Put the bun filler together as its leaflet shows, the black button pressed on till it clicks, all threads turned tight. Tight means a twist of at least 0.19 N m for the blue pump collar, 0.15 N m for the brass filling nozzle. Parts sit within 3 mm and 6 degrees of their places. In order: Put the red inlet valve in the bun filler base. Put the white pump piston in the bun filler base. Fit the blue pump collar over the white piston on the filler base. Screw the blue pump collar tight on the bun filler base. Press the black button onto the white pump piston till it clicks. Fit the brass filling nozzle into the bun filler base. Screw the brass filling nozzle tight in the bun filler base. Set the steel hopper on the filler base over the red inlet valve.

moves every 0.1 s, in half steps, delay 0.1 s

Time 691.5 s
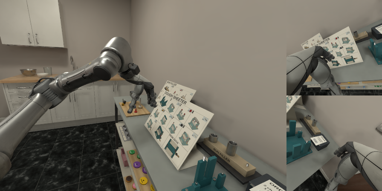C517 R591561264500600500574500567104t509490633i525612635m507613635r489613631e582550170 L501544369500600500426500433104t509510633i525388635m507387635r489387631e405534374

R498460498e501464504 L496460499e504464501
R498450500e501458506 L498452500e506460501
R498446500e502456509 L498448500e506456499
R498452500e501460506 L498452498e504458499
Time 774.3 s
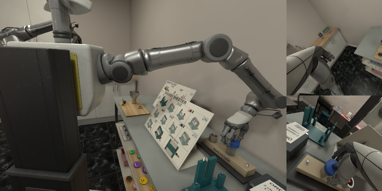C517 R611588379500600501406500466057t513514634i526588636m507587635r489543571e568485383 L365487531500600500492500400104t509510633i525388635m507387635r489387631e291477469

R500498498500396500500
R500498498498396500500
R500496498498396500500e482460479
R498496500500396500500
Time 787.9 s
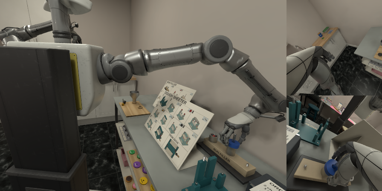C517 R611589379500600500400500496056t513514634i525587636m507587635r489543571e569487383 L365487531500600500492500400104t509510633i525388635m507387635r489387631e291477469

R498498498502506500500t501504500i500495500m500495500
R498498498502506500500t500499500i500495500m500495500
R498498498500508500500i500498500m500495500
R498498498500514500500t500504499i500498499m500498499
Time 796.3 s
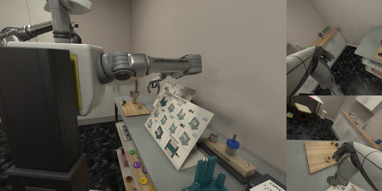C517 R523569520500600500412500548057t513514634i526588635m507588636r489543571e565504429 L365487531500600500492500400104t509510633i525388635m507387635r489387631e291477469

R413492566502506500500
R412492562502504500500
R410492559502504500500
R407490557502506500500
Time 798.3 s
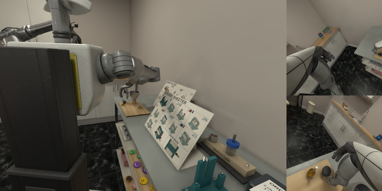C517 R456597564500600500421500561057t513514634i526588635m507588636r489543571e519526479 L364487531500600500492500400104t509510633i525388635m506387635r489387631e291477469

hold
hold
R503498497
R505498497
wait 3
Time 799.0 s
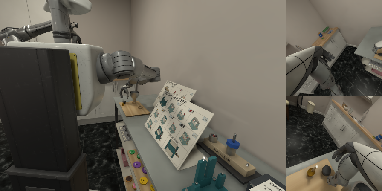C517 R456597564500600500421500561057t513514634i526588635m507588636r489543571e519526479 L364487531500600500492500400104t509510633i525388635m507387635r489387631e291477469

R501508496t501504500i500496500m499496500
R501520496t500502500i500499500m499498499
R501528496t500508500i500496500m500496499r500500498
R499530496t500502500i500498500m500498500r499500500
R501532496t500503500m500498500r499500500
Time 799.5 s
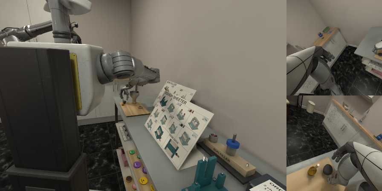C517 R456601564500600500421500561052t513517634i526585635m507585635r489543571e518529479 L364487531500600500492500400104t509510633i525388635m507387635r489387631e291477469

R500528498t500509498i500494499m500494499r500500499
R498520498t500501500i500499500m500499500r501500500
R501512496t500498500r501500501
R503504497t499495501
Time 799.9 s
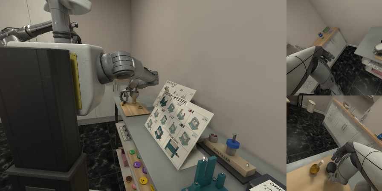C517 R456607564500600500421500561040t514524633i526580635m507580634r489543570e516533478 L364487531500600500492500400104t509510633i525388635m507387635r489387631e291477469

R501500496
Rm500501500
hold
Rt500502500i500498500m500499500
Rt501505500i500495500m500495500
hold
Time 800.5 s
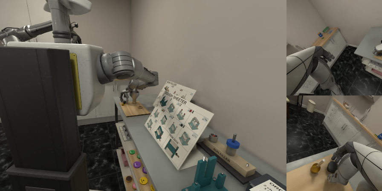C517 R456608564500600500421500561046t514520634i526581635m507582635r490543572e516533478 L364487531500600500492500400104t509510633i525388635m507387635r489387631e291477469

Rt501505500i500495500m500495500
Rt501504500i500495500m500495500
Rt501504500i500495500m500495500
Rt501504500i500495500m500495500
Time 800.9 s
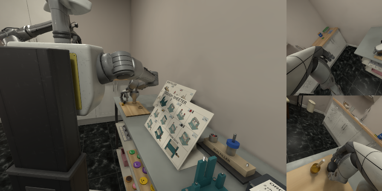C517 R456608564500600500421500561034t514525634i526575635m507576635r490543572e516533478 L364487531500600500492500400104t509510633i525388635m507387635r489387631e291477469

Ri500499500m500499500
R500498498t501512497i499496498m500496498r500500497
Rt502520495i499492498m500493497
R500496498t502521494i499490497m500490496r500500497
R501482496t502520494i499488497m500489496r500500497
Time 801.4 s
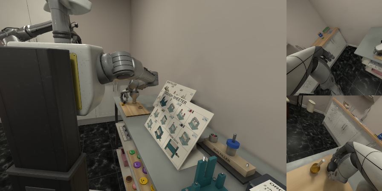C517 R456608564500600500421500561031t515527634i526574635m507575635r490543569e516533478 L364487531500600500492500400104t509510633i525388635m507387635r489387631e291477469

R501464496500498500500t501520494i498488497r500500497
R503436495500494500500t501520494r500500497
R506412491500490500500t502520495r500500497
R512396484500488500500t502521495r500501497
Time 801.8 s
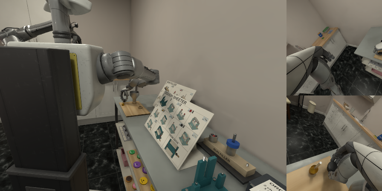C517 R456601564500600500420500559030t515527634i526573635m507574635r490543566e518529478 L364487531500600500492500400104t509510633i525388635m507387635r489387631e291477469

R518394477500484500500t502521495r500501497
R525394471500482500500t502521494m499490497r500501497
R533398462498482500500t502521494
R541406454498482502500t502521494r499501498
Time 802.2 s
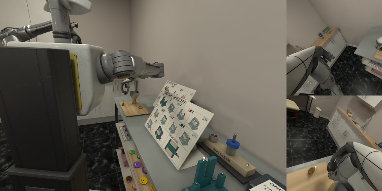C517 R460579560501600501414500550030t515527634i526573635m507574635r490545562e526516476 L364487531500600500492500400104t509510633i525388635m507387635r489387631e291477469

R547412447498482502500t502521494r499502499
R555422441498482500500t502521494
R558430433498482500500t501521494
R564438428498482502500t501521494
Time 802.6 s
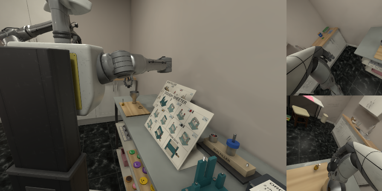C517 R470561549500600501408500539030t515527634i526573635m506574635r489546560e538507469 L365487531500600500492500400104t509510633i525388635m507387635r489387631e291477469

R566446427498482502500t501521494
R568452425498480500500t501521494
R569458422498480500500t501521494
R570462420498482500500t501521494
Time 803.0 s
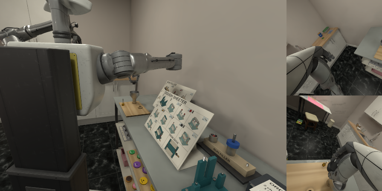C517 R484549534500600501403500526030t515527634i526573635m506574635r489547560e550501456 L365487531500600500492500400104t509510633i525388635m507387635r489387631e291477469

R570466420498482500500t501521494
R570470418498482502500t501521494
R570472418498482502500t501521494
R571476416498482500500t501521494
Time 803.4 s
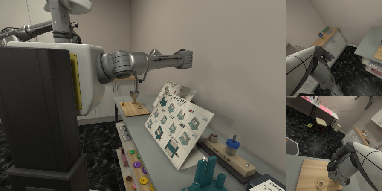C517 R498542517500600501401500513030t515527634i526573635m506574635r489547560e560497440 L365487531500600500492500400104t509510633i525388635m507387635r489387631e291477469

R571478416498482500500t501521494
R571482416498482500500t501521494
R571484416498482500500t501521494
R571486414498482500500t501521494
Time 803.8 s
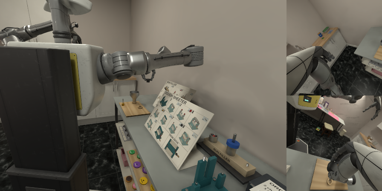C517 R516537498500600501400500498030t515527634i526573635m506574635r489547560e567490419 L365487531500600500492500400104t509510633i525388635m507387635r489387631e291477469

R571490414498480500500t501521494
R571492414498480500500t501521494
R569494413498482500500t501521494
R569496413498482500500t501521494
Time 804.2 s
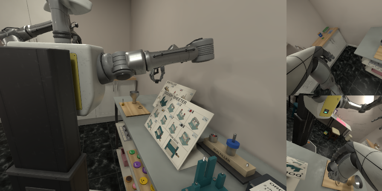C517 R529535482500600501401500486030t515527634i526573635m506574635r489547560e568485406 L365487531500600500492500400104t509510633i525388635m507387635r489387631e291477469

R569498413498482500500t500521494
R570502411498482500500t500521494
R568504411498482500500t500521494
R570506411498482498500t500521494
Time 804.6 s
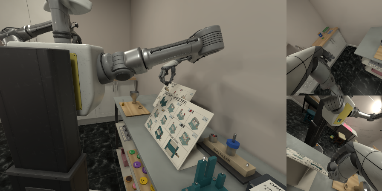C517 R544535464499600501404500473030t515527634i526573635m506574635r489547560e566476390 L365487531500600500492500400104t509510633i525388635m507387635r489387631e291477469

R569508413498482498500t500521494
R567510413498482500500t500521494e486480462
R567514413498482500500t500521494
R567516413498482498500t500521494
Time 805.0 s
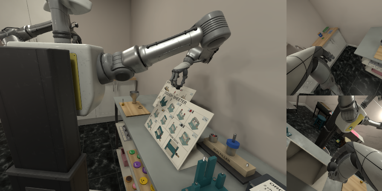C517 R559537446499600501408500461030t515527634i526573635m506574635r489547560e562469379 L365487531500600500492500400104t509510633i525388635m507387635r489387631e291477469

R566520410498480498500t500521494
R565522412498480498500t500521494
R565526414498482498500t500521494
R563530412498482498500t500521494
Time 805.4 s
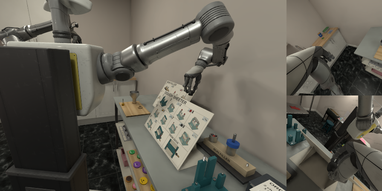C517 R574541428499600501414500448030t515527634i526573635m506574635r489547560e559465373 L365487531500600500492500400104t509510633i525388635m507387635r489387631e291477469

R563532412498482498500t500521494
R562536416498482498500t500521494
R562538416498482498500t500521494e503508497
R560540415498482500500t500521494i499489498
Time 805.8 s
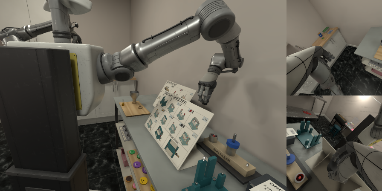C517 R587549410499600501422500438030t515527634i526573635m506574635r489547560e557463370 L365487531500600500492500400104t509510633i525388635m507387635r489387631e291477469

R558540417498482498500t500521494
R558540419498482498500t500521494
R555540422498482498500t500521494i498489497
R549540429498484498500t500521494
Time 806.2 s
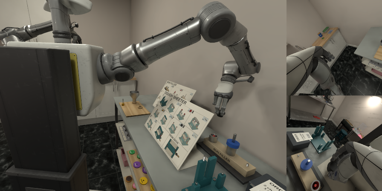C517 R600558393499600501430500428030t515527634i526573636m506574635r489547560e558465371 L365487531500600500492500400104t509510633i525388635m507387635r489387631e291477469

R543538436498486498500t499521494
R533534454498490498500t499521494
R519528470500494498500t499521494
R508520483500496498500t499521494
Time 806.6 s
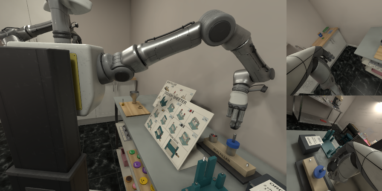C517 R610566380499600500437499422030t515527634i526573636m506574635r489547560e561469374 L365487531500600500492500400104t509510633i525388635m507387635r489387631e291477469

R502512492t499521494
R498506498t499521494
Rt499521494
Rt499521494
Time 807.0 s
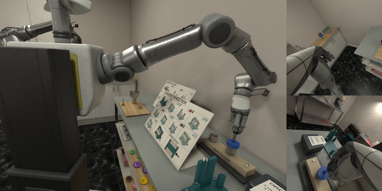C517 R611570378499600500439500421030t515527634i526573636m506574635r489547560e562470375 L365487531500600500492500400104t509510633i525388635m507387635r489387631e291477469

Rt499521494
Rt499521494
Rt499521494
R496496499t499521494
R494496499t499521494
Rt499521494
Rt499521494
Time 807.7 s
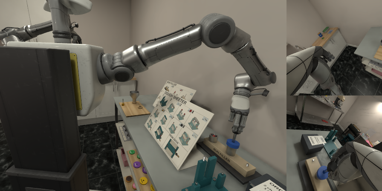C517 R611570379500600500439500421030t515527634i526573636m506574635r489547560e562470375 L365487531500600500492500400104t509510633i525388635m507387635r489387631e291477469

Rt499521494
Rt499521494
R498500498t500532489i498484495m500485495
R498502498498500498500t502539484i497480493m500481492
R498506498t502540483i497479493
R498508498t502541483i497478493m499480492
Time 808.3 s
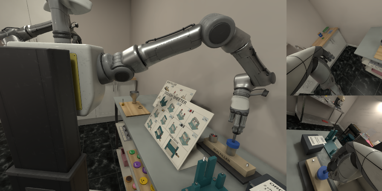C517 R611570379500600500439500421029t515528634i526573635m507573635r489547560e562470375 L365487531500600500492500400104t509510633i525388635m507387635r489387631e291477469

R498508498t502541483
R498510498t502541482
R497510497t502541482i497478492
R497510497t502541482
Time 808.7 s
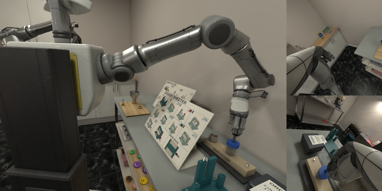C517 R611573379500600500439500421029t515528634i526573636m507573635r489547560e562471376 L365487531500600500492500400104t509510633i525388635m507387635r489387631e291477469

R497510497t502541482m499479491
R497510497t502541482
R498510498t502541482
R500514498t502541483
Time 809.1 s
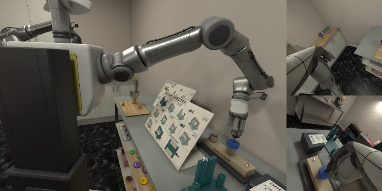C517 R611574378501600500439500421028t515528634i527572635m508573635r489547560e563472376 L365487531500600500492500400104t509510633i525388635m507387635r489387631e291477469

R500518500t503541483
R500520500t503541483
R500520500t503541483
R498524500t505541483
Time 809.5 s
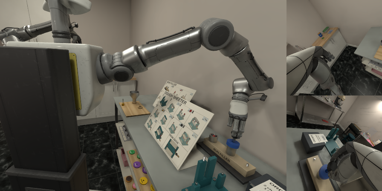C517 R611576378501600500439500421028t515528634i527572635m508573635r489547560e563473377 L364487531500600500492500400104t509510633i525388635m507387635r489387631e291477469

R498526498t505542482i496479493
R500530498t505542482
R502502498t505542482
Rt505542482
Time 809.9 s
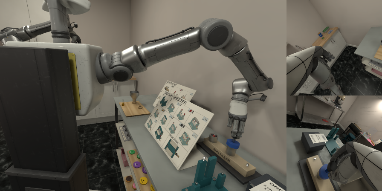C517 R611576378501600500439501421028t515527634i527571635m508572634r489547560e564473378 L364488531500600500492500400104t509510633i525388635m506387635r489387631e291477469

R502506498500500500500t505542483
R498504500t505542483
Rt505542483
Rt505542483
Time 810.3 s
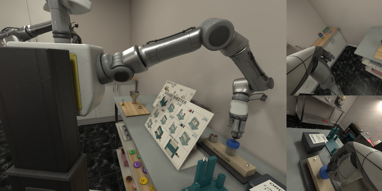C517 R611576378501600500439500421029t515527634i527572635m508573635r489547560e563473377 L365487531500600500492500400104t509510633i525388635m507387635r489387631e291477469

R498504500t503529491i497486496m499486495
R498502500t501507499i499497499m500497499
Rt500499500i500501500m500501500
R498500498
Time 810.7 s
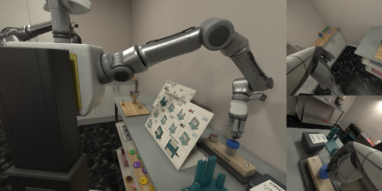C517 R611576378501600500439500421031t514526634i527572635m508573635r489547560e563473377 L365487531500600500492500400104t509510633i525388635m507387635r489387631e291477469

R498494498i500501500m500501500
R498484500t500500499i500501500m500501500
R496466501t500498500i500504500m500503500
R490436506500500500500t499494500i499508500m500508500r500498504
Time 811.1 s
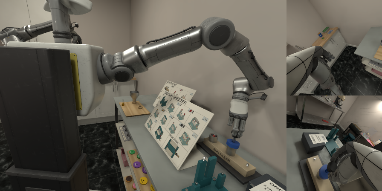C517 R611574379501600500439500421034t514524634i527574635m508575635r489547560e563472377 L365487531500600500492500400104t509510633i525388635m507387635r489387631e291477469

R480416516t499493500i499508500m499508500r500499506
R464416533500500502500t499496500i499505500m499505500r500499506
R451424550t500499500m499501500r501499506
R443438563502500502500r501499505
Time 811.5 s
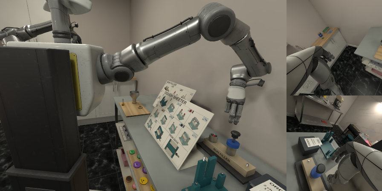C517 R606558384501600499439500421048t513518634i526582635m507583635r489545566e558464371 L365487531500600500492500400104t509510633i525388635m507387635r489387631e291477469

R437448570t500501500r500499504
R432458575r500499502e494492492
R429464576e500500498
R427470578e505504505
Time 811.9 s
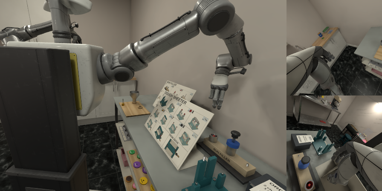C517 R592547400501600500439500421047t513519634i526582635m507583635r489544571e554459368 L365487531500600500492500400104t509510633i525388635m507387635r489387631e291477469

R427474578
R426478580
R426482580
R426486580
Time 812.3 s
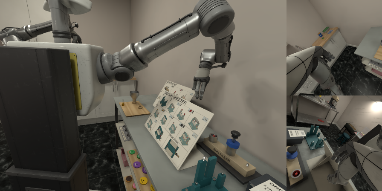C517 R577542416501600500439500421047t513519634i526582635m507583635r489543571e555460370 L365487531500600500492500400104t509510633i525388635m507387635r489387631e291477469

R424488579502504502500
R424490579502510502500
R424492581502516502500
R424494581502524502500
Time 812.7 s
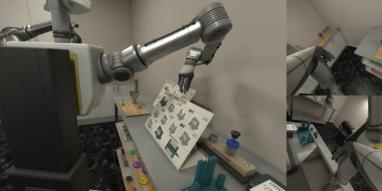C517 R562540434500600500435500424047t513519634i526582635m507583635r489543571e560465376 L365487531500600500492500400104t509510633i525388635m507387635r489387631e291477469

R424496581502528502500
R422498579502530502500
R422500579502530500500
R424502581502530500500
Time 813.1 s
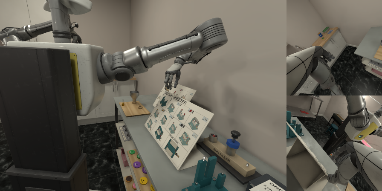C517 R546539451500600499421500438047t513519634i526582635m507583635r489543571e565473386 L365487531500600500492500400104t509510633i525388635m507387635r489387631e291477469

R424504581502532502500
R422506581502532502500
R422508579502530502500
R422508579502530502500e502538572
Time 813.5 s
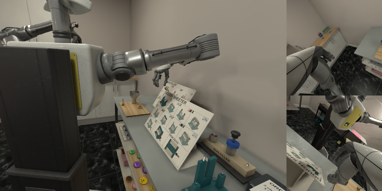C517 R531541468500600499410500457047t513519634i526582635m507583635r489543571e568483399 L365487531500600500492500400104t509510633i525388635m507387635r489387631e291477469

R424510579502530500500e498534573
R424512579504530501500e496540571
R422514579503532503500e492540572
R422516579502532502500
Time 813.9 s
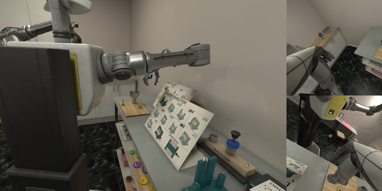C517 R515543485500600499402500478047t513519634i526582635m507583635r489543571e568491414 L365487531500600500492500400104t509510633i525388635m507387635r489387631e291477469

R422518579502530500500
R425520577502530500500
R425522577502530500500
R425524575504530501500
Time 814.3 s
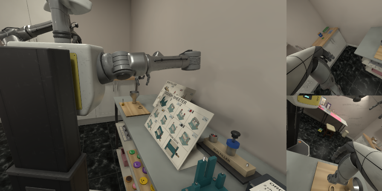C517 R499548502500600499400500500047t513519634i526582635m507583635r489543571e565498430 L365487531500600500492500400104t509510633i525388635m507387635r489387631e291477469

R425526575504532501500
R425530575502532500500
R425532575502528500500
R428536574504524501500
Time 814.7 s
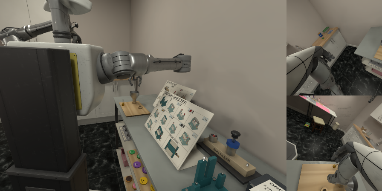C517 R484554519500600499403500523047t513519634i526582635m507583635r489543571e558503445 L365487531500600500492500400104t509510633i525388635m507387635r489387631e291477469

R428540572504518501500
R429542570
R431548570502504500500
R433554567
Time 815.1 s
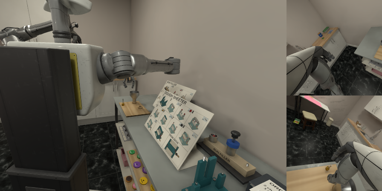C517 R469563535500600499405500532047t513519634i526582635m507583635r489543571e547509460 L365487531500600500492500400104t509510633i525388635m507387635r489387631e291477469

R439562562
R445572553
R456576541
R472572524
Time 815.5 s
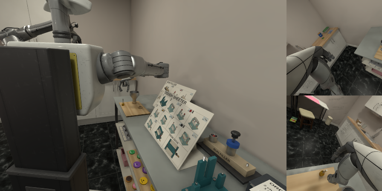C517 R457577547500600499406500533047t513519634i526582635m507583635r489543571e532517472 L364487531500600500492500400104t509510633i525388635m507387635r489387631e291477469

R487560511
R495542503
R498524500
hold
